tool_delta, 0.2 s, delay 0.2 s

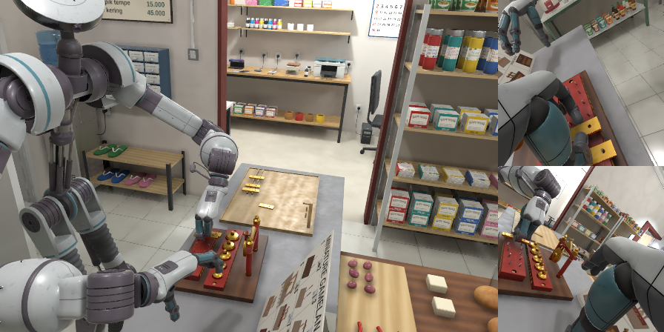R -108 627 670, 33 87 36, 58 -48 66, 119, tips 21 -14 152, 30 130 154, 6 130 154. L -119 702 992, -5 100 1, 13 0 99, 7, tips 24 -37 134, 27 -73 136, 9 -56 79. Base. Camera 1620, 1 41 91, 100 -4 0

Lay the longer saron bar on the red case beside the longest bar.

R500501500t500500500i500500500m500500500 L500500502500500500493t502490496i501509495m500500500 B500500500
